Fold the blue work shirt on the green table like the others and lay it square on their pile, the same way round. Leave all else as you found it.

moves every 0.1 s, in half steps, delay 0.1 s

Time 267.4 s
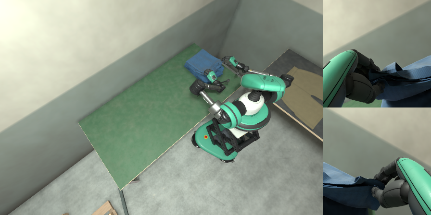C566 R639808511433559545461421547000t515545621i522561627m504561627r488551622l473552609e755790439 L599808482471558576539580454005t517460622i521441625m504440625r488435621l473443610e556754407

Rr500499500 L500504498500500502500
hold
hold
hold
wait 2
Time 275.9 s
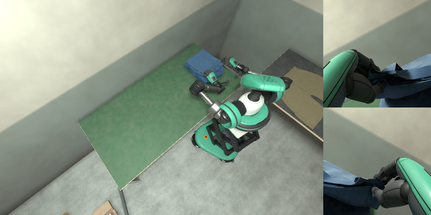C566 R640811510433558546462420546000t515545622i522561627m504561628r488551622l473552609e754796435 L599811481470558576538580454005t517460622i521441625m504440625r488435621l473443610e556757407

R505522495502500500500 L502522492e498528500
R505524495504500503500 L502522492502500502500e498530500
R505526495 L500524492504500503500e500530500
R507528495502500502500 L501524494e498532498
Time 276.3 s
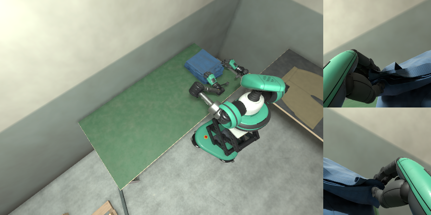C566 R641816509432556547463418545000t515545621i522561627m504561628r488551622l473552609e751806427 L599816479470556577537582456005t517460622i521441625m504440625r488435621l473443610e556763407

R505526495 L501524494502500502500e497532495
R505524497502500502500 L499522494502500502500e497528495
R502518498 L499518496e497524495
R502516498 L498512498502500500500e495522493
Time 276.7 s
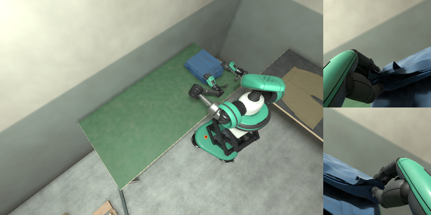C566 R642821508431555547464417544000t515546621i522561627m504561628r488551622l473552609e744817417 L599820478469554578536583457005t517460622i521441625m504440625r488435621l473443610e556770406

R502510498 L498508498e495520493
R500506498e485514485 L500504498e497512495
Re489512492
hold
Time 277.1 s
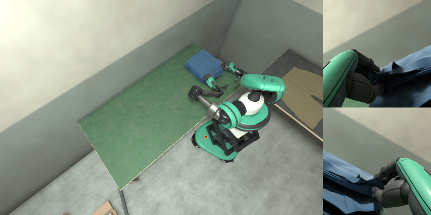C566 R642823508431555548464417544000t515546621i522561627m504561628r488551622l473552609e741820414 L599821478469554578536583457005t517461622i521441625m504440625r488435621l473443610e555772405

hold
hold
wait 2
R500500502
hold
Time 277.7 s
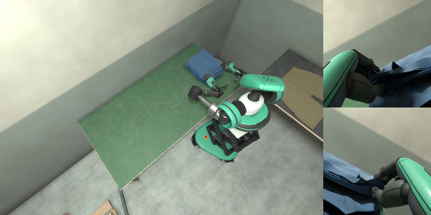C566 R642823508431555548464417544000t515546621i522561627m504561628r488551622l473552609e741820415 L599821478469554578536583457005t517461622i521441625m504440625r488435621l473443610e555772405

L500500500
R500500500502500500500
hold
R500498500t503517492i498481492m501488494r500500499l500501500
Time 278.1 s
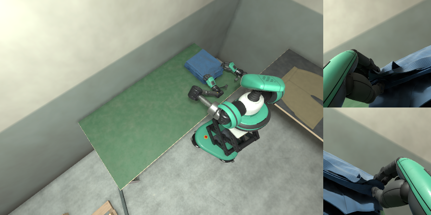C566 R642823508431554548464417543000t515546621i522561627m504561628r488551622l473552609e739821414 L599821478469554578536583457005t517461622i521441625m504440625r488435621l473443610e555772405

R500494500t502507498i499487496m500491496r500503500l499503500 L500496500e495504495
R500494498t500492502i499497498m500498497r500508500l499508500 L500494498t499495499i500505499r500501500l500499500e494510491
R500492498t500488503i500500499m500500498r500508500l499509500e516484511 L500494498t499500500i500502499m500501500r500502500l500497500e492512490
R500492498t500489502i499502499r500508500l501507500e518484514 L500494498t499507501i500497500m500497500r500500501l500494500e494512491
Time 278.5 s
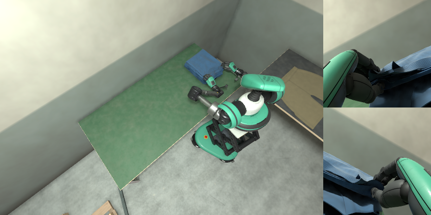C566 R642822508431554548464417543004t515540623i521559626m504559626r488556622l472558609e741819415 L599821478469554578536583457006t516461623i521441625m504440625r488435621l473442610e554774404

R500494500t500488501i500505500m500504500r500507500l501507500e512488511 Lt499509501i500495500m500496500l500492500e494512491
R500492500t500495500e509492508 L500494500t499511502i500493501m500494501r500497500l500493500
R500492498t500495500i500505500m500506500r500506500l500506500e509492508 L500494500t499508501i500494500m500495500r500497500l500493500e494512491
R502494498t500499500m500504500r500504500l500503500e509490506 L500494498t500506500i500495500m500495500r500496500l500494500e494512491
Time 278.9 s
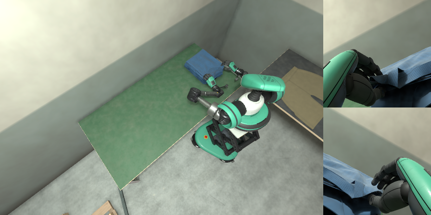C566 R642820508431554548464417543020t515529625i521564625m504563625r488564622l473566609e744817417 L599819478469554578536583457022t515472624i521434625m504435625r488434622l473433610e552776402

R500492498t500495500i500506500m500506500r500506500l500505500e509490508 L500494498t500504500i500496500m500495500r500495500l500494500
R500492498t500497500i500504500m500503500r500503500e509490508 L500494498t500503500i500497500
R500492500t500494500i500506500m500506500r500506500l500506500e509490508 L500494500t500505500i500495500m500495500r500495500l500495500
R500492500t500497500i500503500m500503500r500503500l500503500e507490507 L500494500m500496500r500496500l500496500
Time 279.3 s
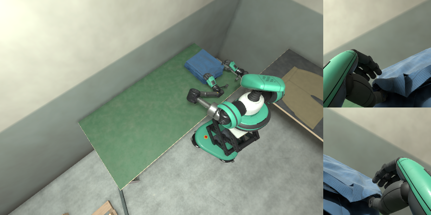C566 R643819508431554548464417543030t515524625i521570625m504569625r488570622l473572609e746814419 L599818478469554578536583457033t515477624i521429625m504429625r488428622l473427610e552777402

R500492498t500494500i500506500m500506500r500506500l500506500e507490505 L502494498t500506500i500494500m500494500r500494500l500494500
Lm500496500r500496500
hold
R500498500
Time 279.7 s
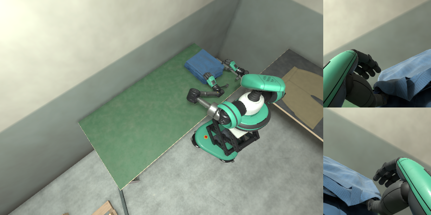C566 R643818508431554548464417543043t515518625i521576625m504576625r488577622l473578609e747813419 L600817477469554578536583457046t515483624i521423625m504423625r488422622l473420610e552776402

hold
hold
R508496489498500500500t500497500i500502500m500503500r500503500l500503500 L508496489t500502500i500498500m500498500r500498500l500498500
R518494479496500497500t500498500i500501500m500501500r500501500l500502500 L519492477498500500500e499510496
R521492474t500495500i500505500m500505500r500505500l500505500 L524492472496500497500t500504500i500496500m500496500r500496500l500496500e499516496
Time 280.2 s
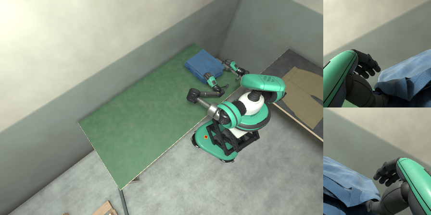C566 R645817506432556547464418544047t515516625i521578625m504578625r487578622l473581609e750811418 L601817475469555578536582456049t515485624i521421625m504421625r487421622l473418610e552777401

R519492475498500498500t500498500i500502500m500501500r500501500l500501500 L521492474496500497500t500502500i500498500m500498500r500498500l500498500e499520494
R519494475496500497500t500494500i500506500m500505500r500505500l500504500 L519494475t501505500i500495500m500495500r500495500l500496500e498528489
R519492477496500497500t501498500i500501500m500502500r500502500l500501500 L519492475498500498500t501502500i500498500m500498500r500498500l500499500e499534485
R519494475t501494500i500506500m500506500r500506500l501504500 L521494474496500497500t500506500i500495500m500495500r500495500l500498500e501536486
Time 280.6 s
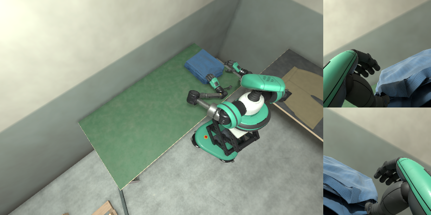C566 R649816500433558546462419546056t515511625i521582626m504582625r487583622l472585609e755805414 L606815470470557577538581455057t515489624i521417625m504417625r487416622l472414610e552783399

R521492476498500498500t500498500i500502500m500502500r500502500l500502500 L523492474496500497500t500502500i500498500m500498500r500498500l500498500e505534487
R521492476496500497500t500494500i500506500m500506500r500506500l500504500 L521492474498500498500t500506500i500495500m500495500r500494500l501497500e507536487
R519494477496500497500 L519492475498500498500t500504500r500496500l500496499e507534487
R511496486l500502499 L513496484e505522493
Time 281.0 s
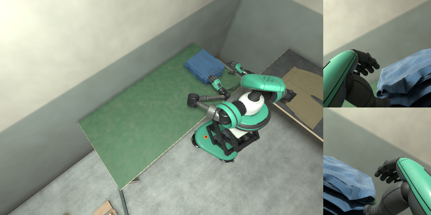C566 R653814495434560545461421547067t515506625i521588626m504588625r487589622l472589609e759801409 L611814464471559575539579453067t515495624i521412625m504412625r487411622l473411609e553790396

Rl500502499
hold
hold
Rl500501500
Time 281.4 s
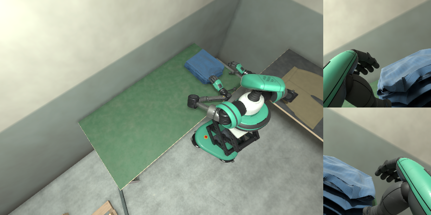C566 R654814495434560545461421548069t515505625i521589626m504589625r487590622l472591608e760800408 L611814463472559575539579453069t515495624i521411625m504411625r487410622l472409609e553791396

hold
R502492500496500497500 L498492500496500497500
R504482503493500495500 L498482500493500495500e492508488
R503472505490500490500 L496472501489500492500e491512482
R499464506486500487500 L494468501486500487500e491504486
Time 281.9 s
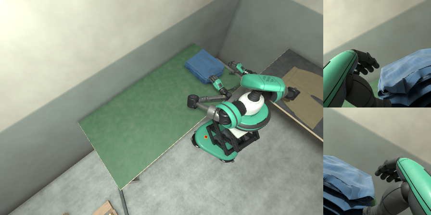C566 R655812495436563543459424550069t515505625i521589626m504589625r487590622l472592608e765788416 L611811463473563573541576450069t515495624i521411625m504411625r487410622l472409609e552793394

R497464506486500487500 L494466501486500487500e491494492
R493470505486500489500 L495470503488500489500
R495472505487502491500e499456524 L495472503488500489500
R495472505487500491500e498488512 L496474501488500489500
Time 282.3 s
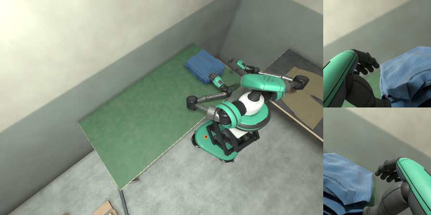C566 R654805496442573535452434558069t515505625i521589626m504589625r487590622l472592608e767770426 L610805463479572566548566442069t515495624i521411625m504411625r487410622l472409609e550791393

R497468506488500489500e498492510 L495472503486498489500
R497470506486500487500e495488517 L493470503486498489500
R497470507484500487500e494488521 L493470503484500487500
R494468511481500484500e490486531 L491468506481500484500e493480505
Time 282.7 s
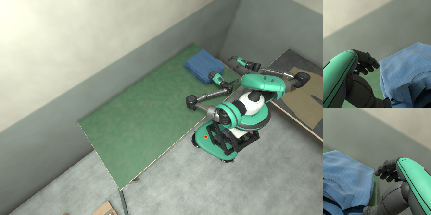C566 R654799497448581528447444564069t515505625i521589626m504589625r487590622l472592608e766768429 L609800463486580558553556436069t515495624i521411625m504411625r487410622l472409609e549790393

R491460513477500481500e484484542 L488462510479500482500e495476507
R489462514475498481500e478484551 L488462510477500481500e497484506
R487462516475498481500e471480555 L488462510475500481500e500490508
R486464518475500481500 L486464511475500481500e504490509
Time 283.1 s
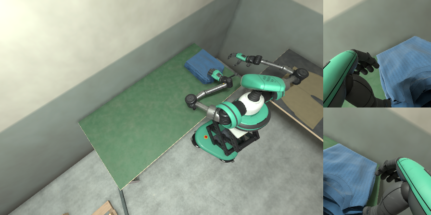C566 R652792500460591513440463571069t515505625i521589626m504589625r487590622l472592608e761764440 L607792465497590544559536428069t515495624i521411625m504411625r487410622l472409609e549786395

R486468518475500481500 L485468513477500481500e504492509
R486472518479500482500 L488474512481500482500e502490509
R487478516485500485500 L490480510485500485500e497482507
R489484512488500489500e475472526 L490486508488500489500e493478505
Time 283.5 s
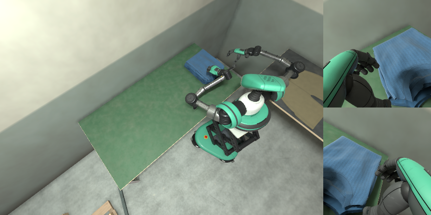C566 R650786503473596497437485576069t515505625i521589626m504589625r487590622l472592608e753757450 L605786467511595528563516424069t515495624i521411625m504411625r487410622l472409609e549783397

R495490507491502494500 L493488505491500494500e494478501
R497494504496502497500 L498494502e496488499
L500496500500500498500
hold
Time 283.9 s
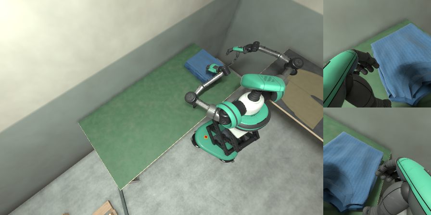C566 R649784504477597492437491577069t515505625i521589626m504589625r487590622l472592608e751753452 L604784468514596523563509423069t515495624i521411625m504411625r487410622l472409609e548780397

L500500500500500500500
hold
L500500500
hold
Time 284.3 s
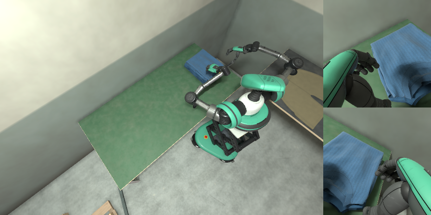C566 R649784504477597492437491577069t515505625i521589626m504589625r487590622l472592608e751753452 L604784468515596523563509423069t515495624i521411625m504411625r487410622l472409609e548780397

hold
hold
hold
hold
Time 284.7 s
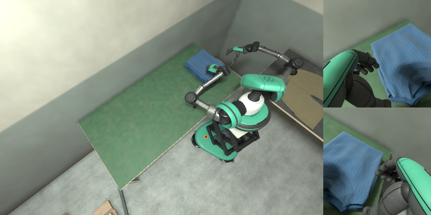C566 R649784504477597492437491577069t515505625i521589626m504589625r487590622l472592608e751753452 L604784468515596523563509423069t515495624i521411625m504411625r487410622l472409609e548780397

hold
hold
hold
hold
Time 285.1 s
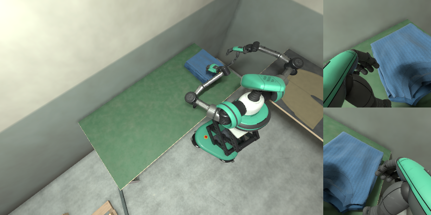C566 R649784504477597492437491577069t515505625i521589626m504589625r487590622l472592608e751753452 L604784468515596523563509423069t515495624i521411625m504411625r487410622l472409609e548780397

done
